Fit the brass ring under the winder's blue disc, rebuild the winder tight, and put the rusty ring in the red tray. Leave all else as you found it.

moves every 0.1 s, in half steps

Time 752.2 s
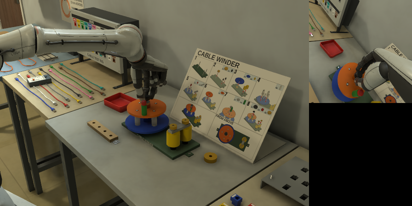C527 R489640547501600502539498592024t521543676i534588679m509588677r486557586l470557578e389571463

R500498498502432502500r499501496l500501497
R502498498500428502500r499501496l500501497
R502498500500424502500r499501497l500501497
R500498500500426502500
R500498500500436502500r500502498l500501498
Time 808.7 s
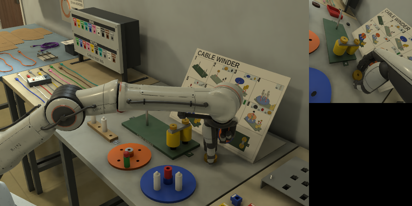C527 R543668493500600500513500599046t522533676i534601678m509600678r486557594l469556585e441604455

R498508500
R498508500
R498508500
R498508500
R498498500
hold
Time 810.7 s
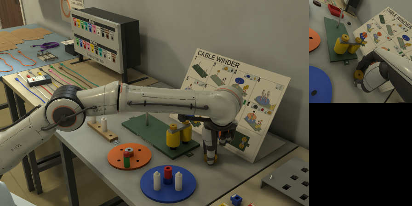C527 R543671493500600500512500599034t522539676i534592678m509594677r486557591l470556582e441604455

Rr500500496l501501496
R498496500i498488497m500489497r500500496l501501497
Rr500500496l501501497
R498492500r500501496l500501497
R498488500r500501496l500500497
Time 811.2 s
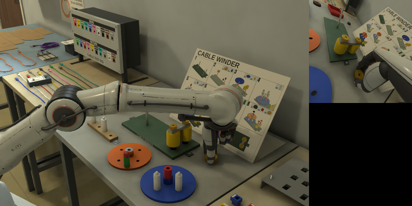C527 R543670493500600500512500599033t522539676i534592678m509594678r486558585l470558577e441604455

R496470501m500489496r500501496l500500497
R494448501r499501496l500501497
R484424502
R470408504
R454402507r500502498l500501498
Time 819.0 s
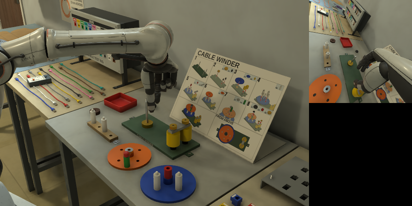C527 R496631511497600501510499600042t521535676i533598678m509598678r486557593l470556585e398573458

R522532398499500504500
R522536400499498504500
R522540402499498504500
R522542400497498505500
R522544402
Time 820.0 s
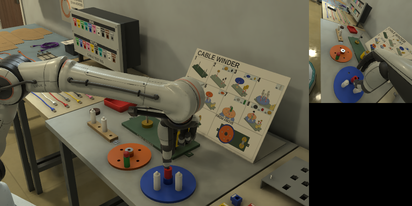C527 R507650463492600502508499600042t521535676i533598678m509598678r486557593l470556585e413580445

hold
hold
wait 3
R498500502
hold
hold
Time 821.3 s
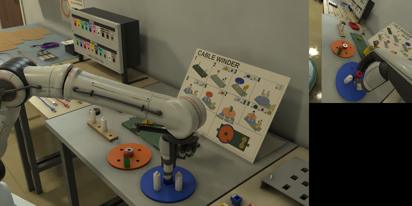C527 R507662462491600501507500600035t521538676i533595678m509594678r486557593l470556585e415581445

R498548500t500501500i500499500m500499500r500500501l500499500
R498526500t501504499i500496499m500497499r500500499l500500499
Rt501508498i500495499m500496499r500501496l501501497
Rt500499500i500501500m500501500r500501500l501500500
R498498500t499497501m500502501r500500502
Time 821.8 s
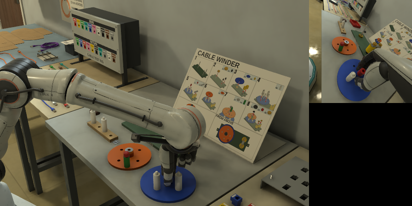C527 R507668462491600501507500600027t522543675i533591677m509591677r486557592l470556583e416581445

Rt499494502r500500503
Rt500497501r500500501l500500501
Rt500505500i500496500m500495500
R498498500500498500500t500507500
Ri500496500m500495500
Rt500505500i500496500m500499500
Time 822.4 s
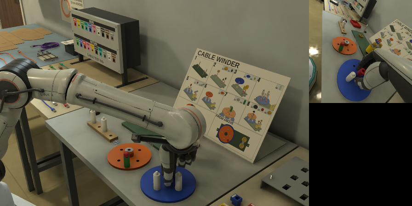C527 R507668462491600501506500600024t521544677i533590678m509589678r486557594l470555585e416582445

R498498500500502500500t500499500i500496500
Rt500505498i500498499m500497498
Rt501516495i499494498m499492497r500500497l500500497
Rt502522493i499493497m499490496r500500496l501500496
Rt502520494r500500496l501501496
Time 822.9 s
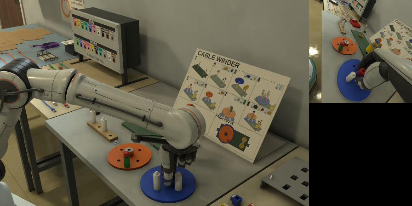C527 R507668462491600501507500600021t521546676i534588678m509588677r486557591l470556582e416582445

Ri499492498r500500496l501501496
Rt502518495r500500496l501501496
R498496500r500501496
R498492500r500501496l500501497
R498488500r500501496l500501497
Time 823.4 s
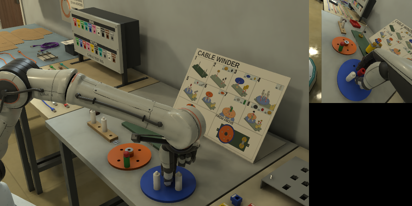C527 R507668462491600501507500600020t522547676i534588678m508588678r486558585l470557577e416581445

R498484500
R498480500r499501496l500501497
R498482500t502521493i498490496m500490496
R498486502t502523492i498489496m500488495r499502498l500501498
Rt502526491i498488496m500487495r500502499l500501499
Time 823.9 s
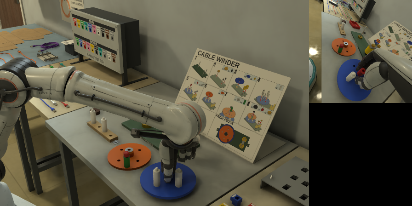C527 R507664462491600501507500600020t522547676i533588677m509588677r486559580l469559573e415581445

Rr500502499
Rr500502499
R498482500
R498454502
R499424510
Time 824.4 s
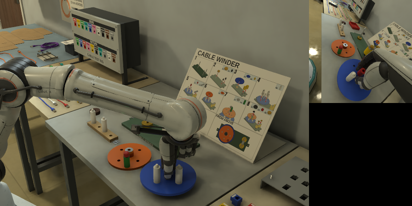C527 R508660462491600501507500600020t521547676i534588677m509588678r486561580l469560572e414581445

R503406524
R509400537
R515402546
R514406555
R513408563
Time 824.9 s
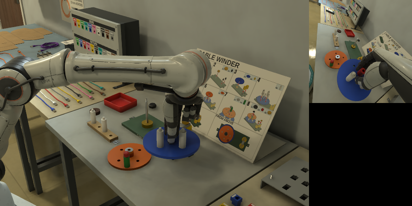C527 R511634473491600501507500600020t521547676i534588677m509588678r486561580l469560572e416582448

R508416572
R499432581500502500500
R487450591
R475472596
R466494602
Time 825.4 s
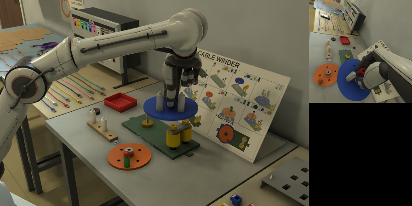C527 R510618496491600500508501600020t521547676i534588677m509588678r486561580l469560572e419583456

R460512601
R457522597502502498500
R455526595
R455528593
R455530595502502500500
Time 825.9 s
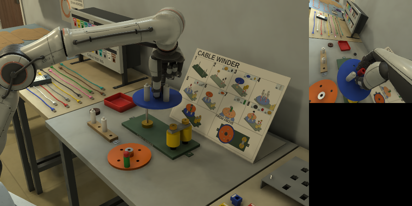C527 R499625524491600499509501600020t521547676i534588677m509588678r486561580l469560572e408578463

R457528593
R458528591
R466524574
R477524548
R487518522504502499500
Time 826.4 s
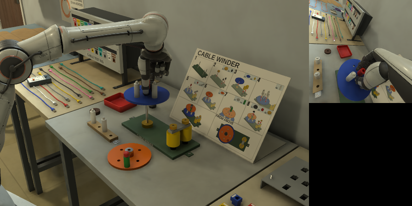C527 R490632545491600499509502600020t521547676i534588677m509588678r486561580l469560572e404576468

R495508505
hold
hold
hold
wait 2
R497496496
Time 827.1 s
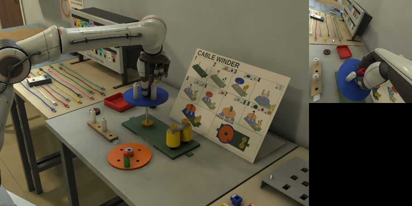C527 R489634546491600501510500599020t521547676i534588677m509588678r486561580l469560572e403576468

hold
hold
R500498498
hold
hold
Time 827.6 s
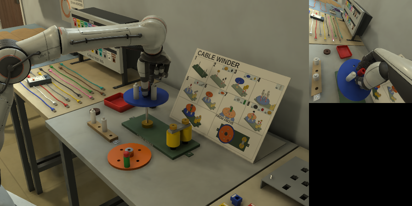C527 R489634546491600501510500599020t521547676i534588677m509588678r486561580l469560572e403576468

R498498498500500498500
R497500496502500498500
R495502497502500498500
R497502496
R498504498
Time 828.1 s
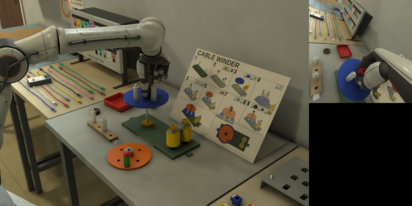C527 R489635546492600501510499599020t521547676i534588677m509588678r486561580l469560572e402575467

R498506498
R498506498
R498506498
R498508498
R498508498t503525492i498487496
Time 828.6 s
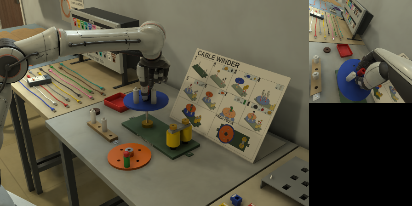C527 R489638546492600501510499599020t521547676i534588677m509588678r486561580l469560572e401575467

R498506498
R498506498
hold
R500496498
R500496498500500500500
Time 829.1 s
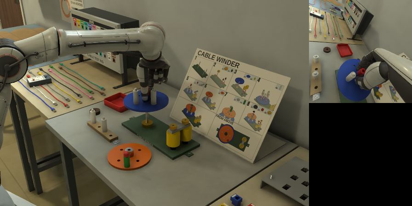C527 R489638546493600502510499599020t522547676i534588677m509588678r486561580l469560572e401575467

hold
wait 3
R498498500
R500500502
hold
R496498501
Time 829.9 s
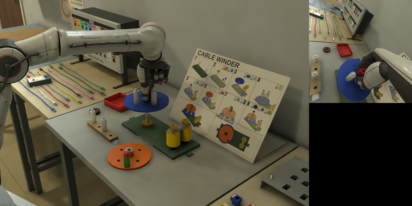C527 R489639546492600502510499599020t522547676i534588678m509588678r486561580l469560572e402575467

R494494499
R493494497
R495496495
R497496494
R499496494
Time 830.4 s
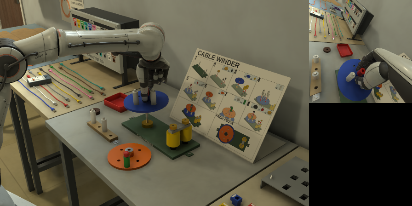C527 R489639546493600502510499599020t522547676i534588678m509588678r486561580l469560572e401575467

R501496494
R501496496
R502496498
R500496500
R500498502
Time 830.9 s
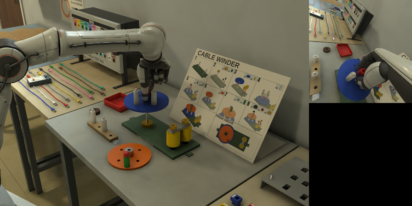C527 R489639546493600502510499599020t522547676i534588678m509588678r486561580l469560572e402575467

R498498500
R496498499
R495498497
R497500496
R498500498
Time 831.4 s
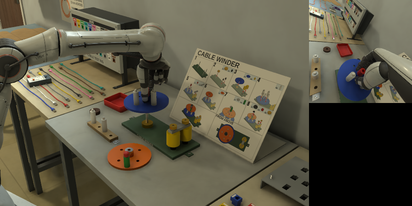C527 R489640546493600502510499599020t522547676i534588678m509588678r486561580l469560572e401575467

R498498498
hold
hold
R498520498
R498544498
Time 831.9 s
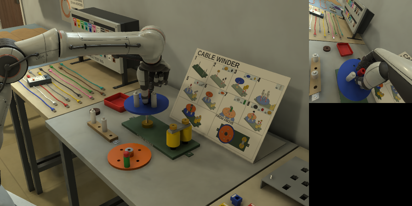C527 R489643546493600502510499599020t522547676i534588678m509588678r486561580l469560572e401575467

R498564498
R499570496
R499564496
R497548496
R497532496
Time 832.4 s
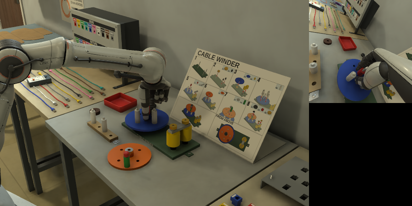C527 R489659546492600502510499599020t522547676i534588678m509588678r486561580l469560572e403576468

R500518498
R500506498
hold
hold
R497500496t502519494i498490497m499490496
Rt501506498i499497499m500497499
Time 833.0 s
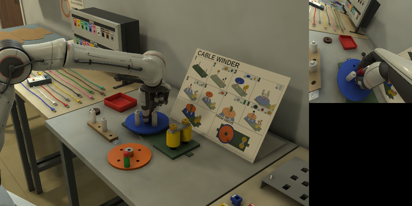C527 R489661546493600502510499599020t522547676i534588678m509588678r486561580l469560572e404576468

Rt500499500i500501500m500501500
Rt500499500i500501500
Rt500498500i500501500m500501500
R498496498t500498500i500502500m500502500
R498474498t500496500i500504500m500504500
R498446498
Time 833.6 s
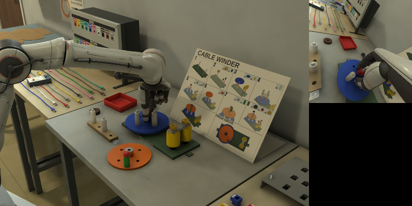C527 R489660545492600502510499599027t522544676i534592678m509592678r486561580l469560572e403576468

R500416498t500496500i500501500r500499501l500499501
R498400500i500499500m500499500r500496504l501497504
R494394499m500499500r500497509l502496506
R487398496500504500500r500497509l501498507
R462416491500514498500r500499504
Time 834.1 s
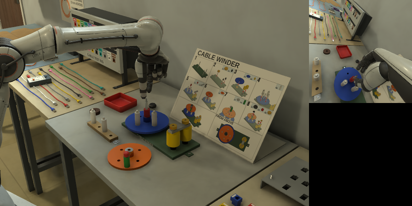C527 R488634545493600502512499599032t522540676i534593678m509593678r486557587l470556578e400574467

R435438485497522496500r500500503l500500502
R416468480497528496500r500500503l500500502
R410496477497532496500l501500502
R408524479497534496500r500500503l501500502
R410542479497532496500r500500502l501500502
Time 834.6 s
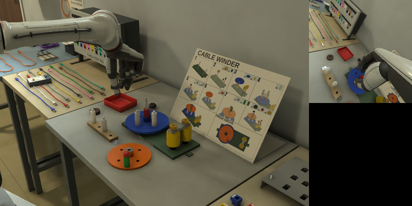C527 R464629540498600502541499591032t522540676i534593678m509593678r486557592l470556582e371568454

R416558480497530496500l500500502
R425566482497528496500
R444580488496520499500
R467590493498510500500
R485584496498504500500
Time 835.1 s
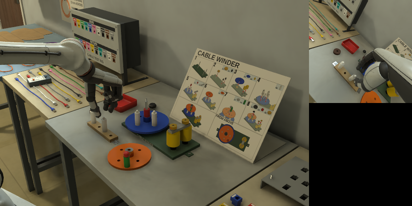C527 R449651536500600500558500582032t522540676i534593678m509593678r486557593l469556584e355570441

R496562499500502500500
R500542498
R500524498
R500510500
R500502500
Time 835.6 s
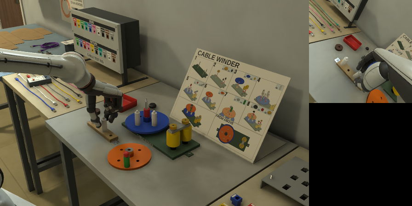C527 R449659536500600500558500581032t522540676i534593678m509593678r486557593l469556584e356569442

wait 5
R502500502
hold
R500500500
hold
hold
Rt500504500i500495500m500494500
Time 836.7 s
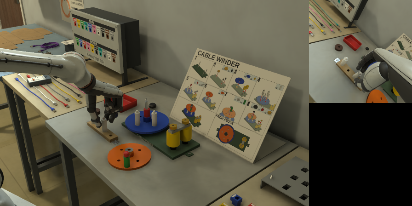C527 R449659536500600500558500581032t522540676i534593678m509593678r486557593l469556584e356569442

R500500500500498500500
Rt500504500i500495500m500494500
R500498498500502500500t499504500i500495500m500494500
R500498498i500495500m500494500
Rt500504500i500495500m500494500
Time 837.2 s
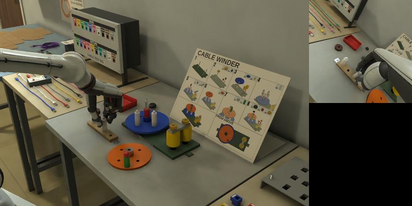C527 R449659536500600500558500581017t521546676i534585678m509584678r486557593l469556584e356569442

Rt500504500i500494500m500494500
Rt500504500i500495500m500494500
Rt500501500i499499500m500499499
Rt501505498i499498499m500498498
Rt501510497i499497498m499497497r500501496l501500497
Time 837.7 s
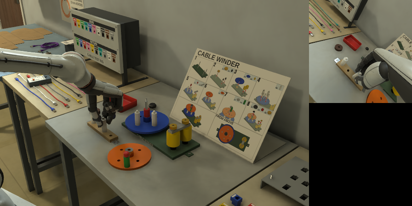C527 R449659536500600500558500581013t521547677i534582679m509580678r486557593l469556584e356569442

Rt501512497i499494498m499495498r500500496l501501496
Rt501511497r500500496
Rm500495498r500500496l501501496
R500496500i498493498r500500496
R500492500r500501496l500501497
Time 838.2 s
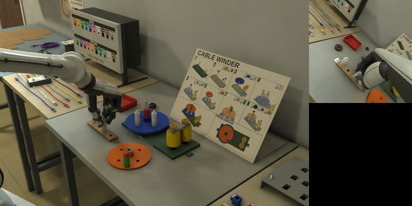C527 R449659536500600500558500581010t521549676i534582678m509579678r486557588l470557579e356569442

R500486500r499501496l500501497
R502482500
R513474506500498500500r499501496l500501497
R528466514
R546460526500496502500l500501497
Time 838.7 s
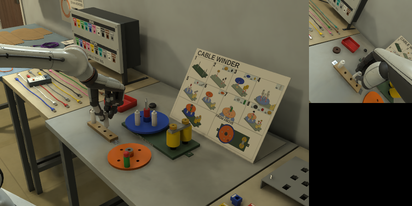C527 R452653538501600500558500582010t521549676i534582678m509579678r486558582l469559574e358569444

R564454535500494502500r500502498
R574462540500494500500
R577474544500494498500
R577490544t500510497r500502499
R572502540502496500500
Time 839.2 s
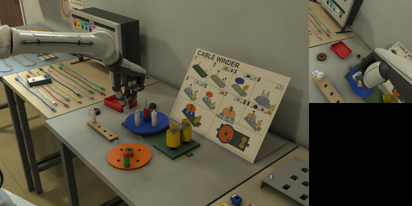C527 R472645549500600499553501585010t521549676i534582678m509579678r486560580l469560572e376568458

R557506530502496500500
R537506519502498498500
R515502508
hold
R498498498
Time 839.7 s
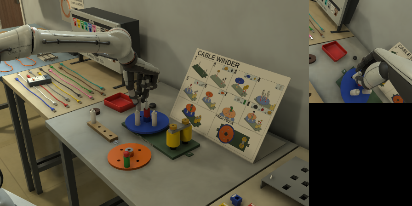C527 R481646554500600499551501586010t521549676i534581678m509579678r486561579l469560572e384570463

hold
hold
R500502500
R502506502
R502508502
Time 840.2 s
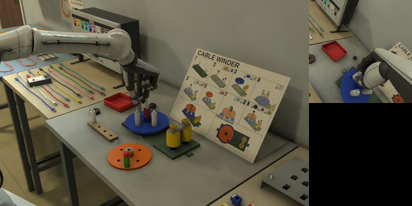C527 R481647555500600500551500586010t521549676i534581678m509579678r486561579l469560572e385570464

R502508502
R500508502
R500508502
R502508502
R502508502i499493497m500496499
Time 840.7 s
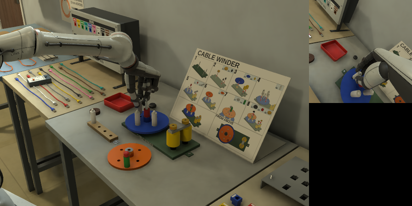C527 R482650555500600500551500586010t521549676i534581678m509579678r486561579l469560572e386570464

R502508500
R500508498
R498506498
R498504498
R500502498
